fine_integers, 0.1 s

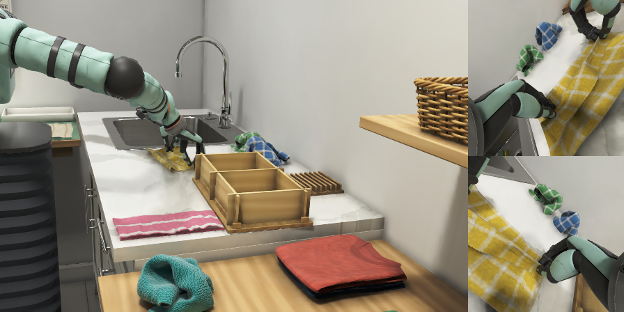R 545 -67 18, 0 0 -100, 100 7 0, 1, tips 13 34 102, 17 47 104, 3 48 104. L 519 107 19, 0 0 -100, -100 9 0, 0, tips 13 -34 106, 20 -44 106, 4 -37 105. Base. Camera 167 -1450 443, 33 90 -27, 94 -34 3
54529,-6664,1831,21418,22960,59,59,1336,3438,10237,1720,4692,10405,350,4821,10385,51880,10700,1936,-21175,23203,-5,0,1256,-3439,10589,1959,-4444,10625,383,-3667,10496,0,0,0

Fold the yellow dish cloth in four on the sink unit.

54654,-6654,1880,21423,22958,61,31,1362,3679,10169,1787,4512,10332,353,4768,10435,51890,10719,1911,-21164,23207,-2,0,1356,-4639,10189,1659,-3444,10225,383,-3666,10395,8,1,1
